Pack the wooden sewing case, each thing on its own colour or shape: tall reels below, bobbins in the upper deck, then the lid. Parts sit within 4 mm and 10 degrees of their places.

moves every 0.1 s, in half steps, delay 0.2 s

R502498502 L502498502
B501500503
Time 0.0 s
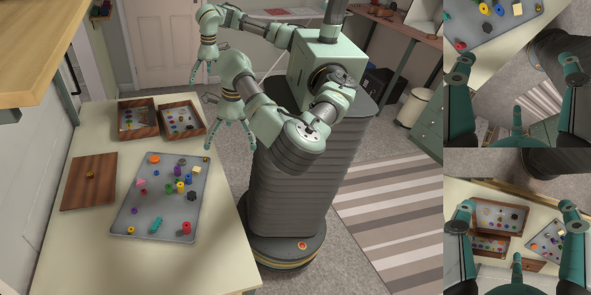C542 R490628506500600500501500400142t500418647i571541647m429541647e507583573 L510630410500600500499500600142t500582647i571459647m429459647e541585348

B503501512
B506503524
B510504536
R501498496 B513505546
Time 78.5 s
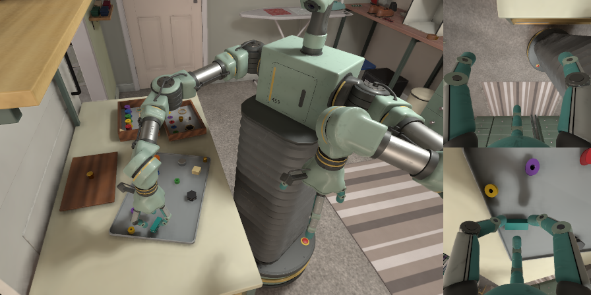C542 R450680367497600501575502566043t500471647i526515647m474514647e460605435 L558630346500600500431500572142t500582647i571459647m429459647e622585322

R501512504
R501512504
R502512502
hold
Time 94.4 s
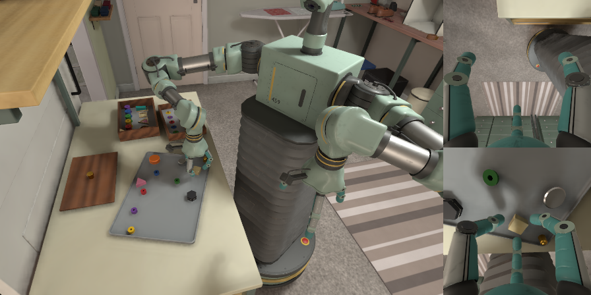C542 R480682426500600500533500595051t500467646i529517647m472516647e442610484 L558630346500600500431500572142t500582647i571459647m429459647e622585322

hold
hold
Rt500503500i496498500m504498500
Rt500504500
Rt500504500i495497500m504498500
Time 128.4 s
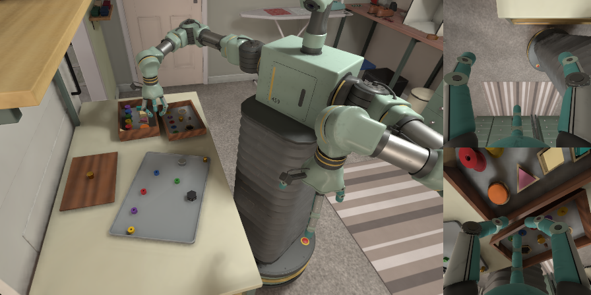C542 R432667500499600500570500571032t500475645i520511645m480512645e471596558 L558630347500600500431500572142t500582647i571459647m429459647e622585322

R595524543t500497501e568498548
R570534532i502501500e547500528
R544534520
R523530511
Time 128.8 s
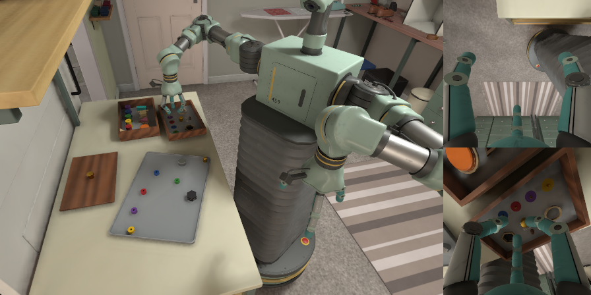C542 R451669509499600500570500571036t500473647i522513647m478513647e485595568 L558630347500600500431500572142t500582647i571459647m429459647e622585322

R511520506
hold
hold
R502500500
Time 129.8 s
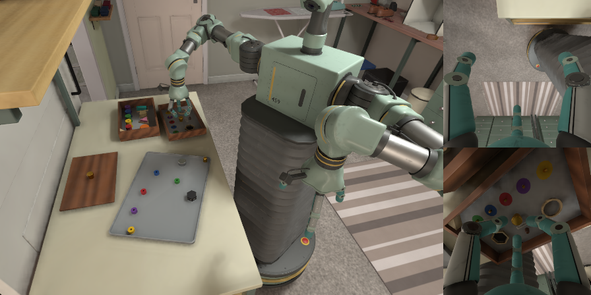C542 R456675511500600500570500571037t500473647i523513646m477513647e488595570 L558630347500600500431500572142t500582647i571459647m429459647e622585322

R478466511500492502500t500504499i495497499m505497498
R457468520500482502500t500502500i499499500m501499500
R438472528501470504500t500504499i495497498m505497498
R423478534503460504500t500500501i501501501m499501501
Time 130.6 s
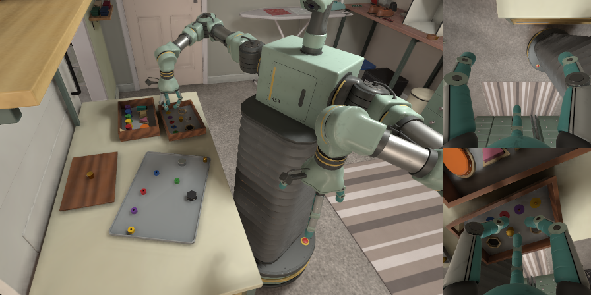C542 R442669517497600501552501585033t500476647i521512647m479512647e487593570 L558630347500600500431500572142t500582647i571459647m429459647e622585322

R433492531505450509500
R433492531505450509500
R433492531503450508500
R431494531503450508500
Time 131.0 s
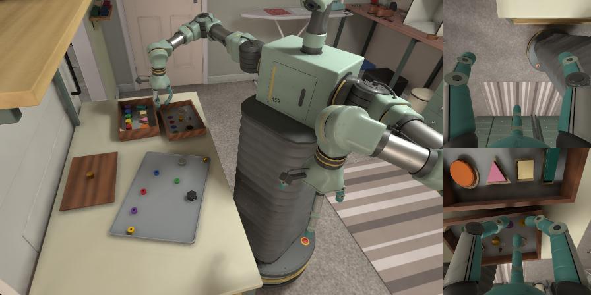C542 R430668522493600501527501596033t500475647i521512647m479512647e485593568 L558630347500600500431500572142t500582647i571459647m429459647e622585322

R429496531503448506500
R425498534505450507500
R421504536505452507500
R421514536503456508500
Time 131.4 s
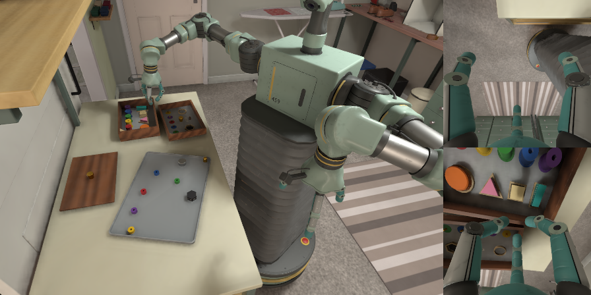C542 R419667527489599500499500600033t500475647i521512647m479512647e482592567 L558630347500600500431500572142t500582647i571459647m429459647e622585322

R433524531503466506500
R450534524501476504500
R472532514
R487524506
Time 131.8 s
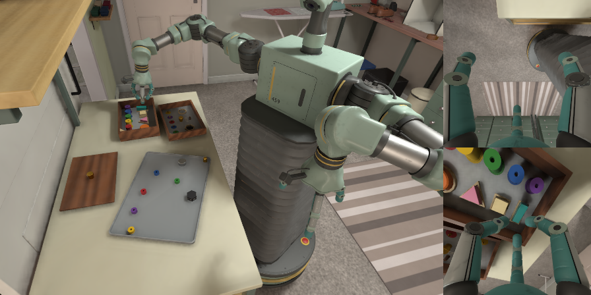C542 R406670533486599499477498597033t500475647i521512647m479512647e477593563 L558630347500600500431500572142t500582647i571459647m429459647e622585322

R498514502
hold
hold
hold
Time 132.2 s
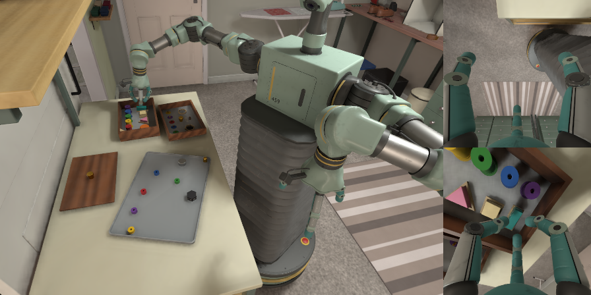C542 R403675534485599499473497596033t500475647i521512647m479512647e474594561 L558630347500600500431500572142t500582647i571459647m429459647e622585322

hold
R502498500t500499500i501500500m499500500
R502502500
R504508501
R504510499
R504512499
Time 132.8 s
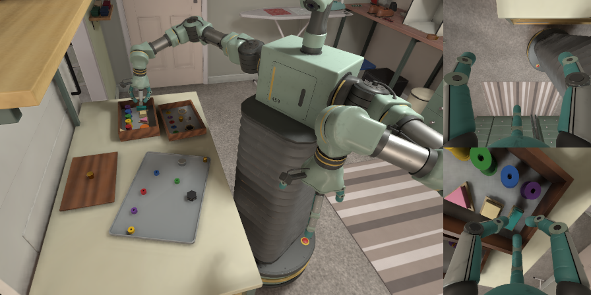C542 R403675534485599499473497596034t500475647i522512647m478512647e474595561 L558630347500600500431500572142t500582647i571459647m429459647e622585322

R502512498
R502512500
R502512500
R502512500
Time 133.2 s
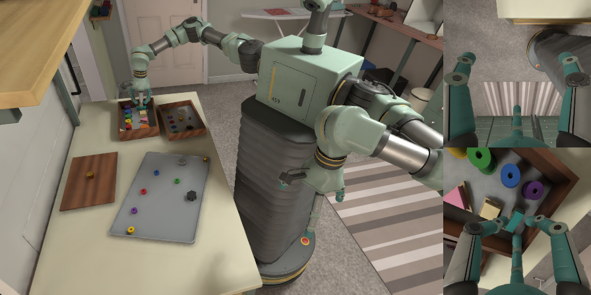C542 R403678534485599499473497596035t500474647i522513647m478512647e474595560 L558630347500600500431500572142t500582647i571459647m429459647e622585322

R502510500
R502508500
R504504501502500500500
Rm500501500
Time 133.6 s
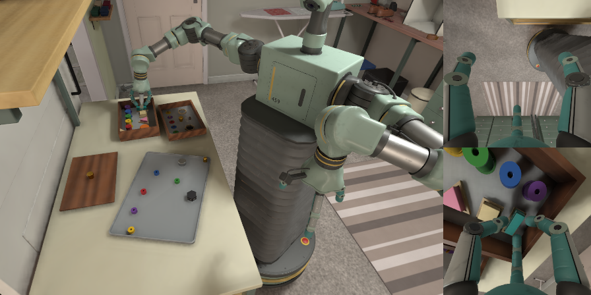C542 R403680534485599499473497596035t500474647i522513647m478512647e473595560 L558630347500600500431500572142t500582647i571459647m429459647e622585322

hold
hold
Rt500506500i495498500m504498500
Ri495497500m505498500
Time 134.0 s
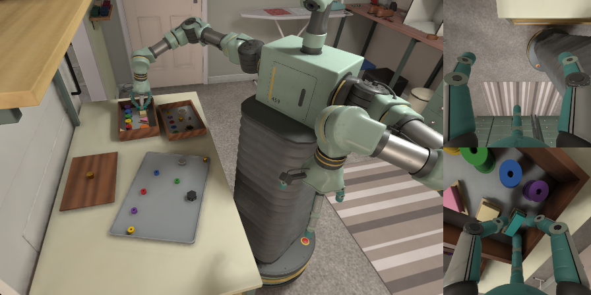C542 R403681534485599500473496596035t500474647i522513647m478512647e473595559 L558630347500600500431500572142t500582647i571459647m429459647e622585322

Rt500506500i495497500m505497500
Rt500504500i495497500m505497500
Rt500501499i499499499m505497499
Rm506496499
Rm506496499
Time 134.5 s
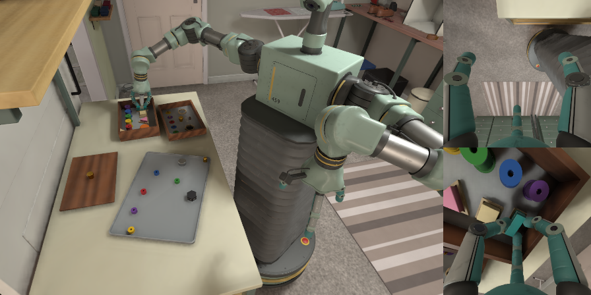C542 R403681534485599500473496596025t500480648i518510648m482511647e473595559 L558630347500600500431500572142t500582647i571459647m429459647e622585322

Rm506496499
Rm506496499
Rm507495499
hold
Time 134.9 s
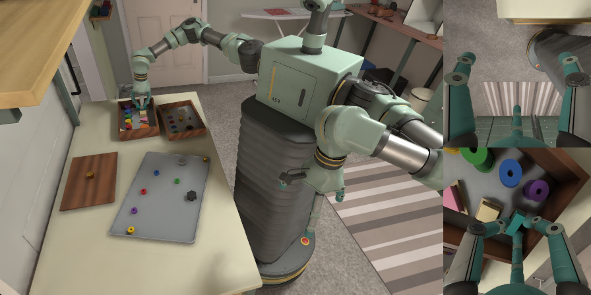C542 R403681534485599500473496596023t500478647i517510647m486509648e473595559 L558630347500600500431500572142t500582647i571459647m429459647e622585322

Rm508494498
Rm508494498
Rt500503499i498499500m506495497
Rt500506498i494497498m509493494
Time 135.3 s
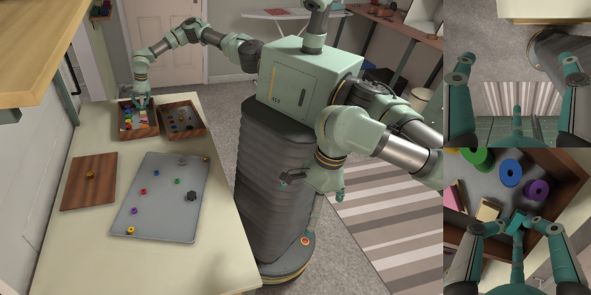C542 R404681534485599500473496596021t500478647i517510647m489508649e473595559 L558630347500600500431500572142t500582647i571459647m429459647e622585322

Rt500508497i493496497m510492493
Rm510492494
Rm508492495
Ri498498499m508491495
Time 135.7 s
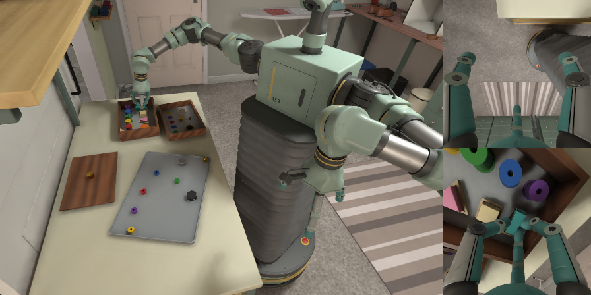C542 R403681534485599500473496596016t500479647i513508645m492508648e473595559 L558630347500600500431500572142t500582647i571459647m429459647e622585322

R504496501
R504494503
R506494503500500498500
R506494503501500496500
R506496503501500492500t500508497m506490495
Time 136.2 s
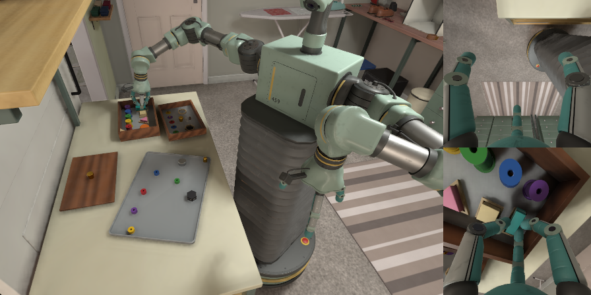C542 R404681534485599500473496596016t500479647i513508645m492508648e473595559 L558630347500600500431500572142t500582647i571459647m429459647e622585322

R504498501503500490500
R502500500504500488500
R500500500504500486500
R498502500504500484500
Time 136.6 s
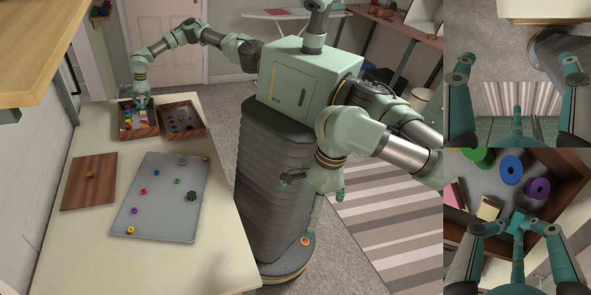C542 R404681534489599500473497596016t500479647i513508645m492508648e472596559 L558630347500600500431500572142t500582647i571459647m429459647e622585322

R498502498504500486500
R500502498503500490500
hold
Ri500499500m506489495
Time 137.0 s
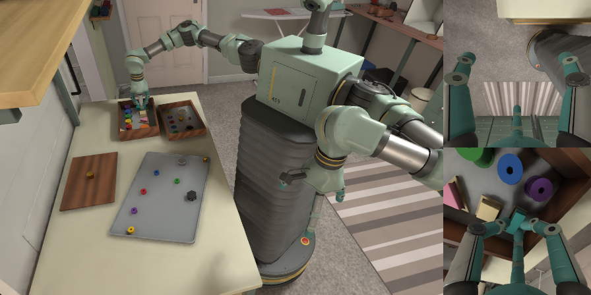C542 R404681534497600502472497596016t500479647i512508645m492508648e468597555 L558630347500600500431500572142t500582647i571459647m429459647e622585322

hold
hold
R502498500t500511495i497497498m510487492
R502496500t500512495i496496498m510486492
R504494501500502500500
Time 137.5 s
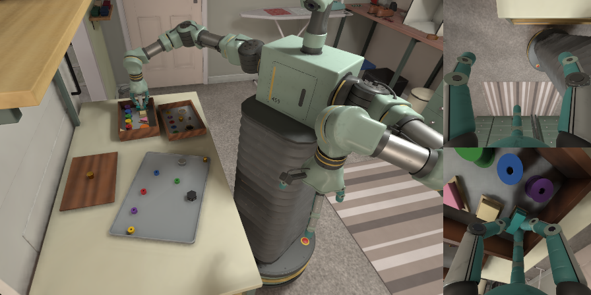C542 R404681534499600503472497596015t500479647i512508645m492508648e467598554 L558630347500600500431500572142t500582647i571459647m429459647e622585322

R506494503500504500500i497497499
R508494503
R510496503500506500500m510486492
R510496503500506500500
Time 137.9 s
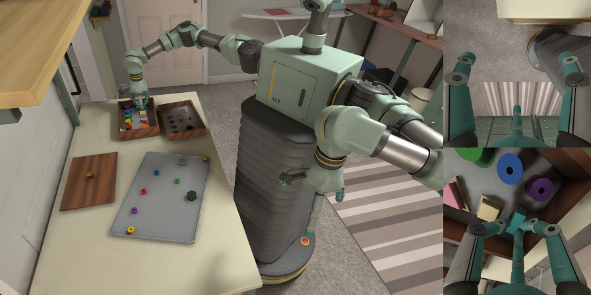C542 R404681534499600503473497596015t500479647i512508645m492508648e467598554 L558630347500600500431500572142t500582647i571459647m429459647e622585322

R508498503500506500500
R504500501
hold
R502500498
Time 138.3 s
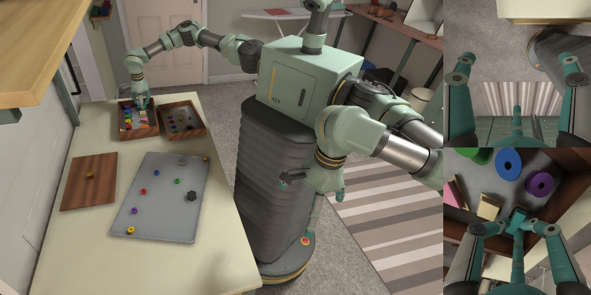C542 R405681535499600503476497597015t500479647i512508645m492508647e468597555 L558630347500600500431500572142t500582647i571459647m429459647e622585322

Ri498497499m509485492
hold
hold
R504496501506500503500t500506498i499498499m505493496
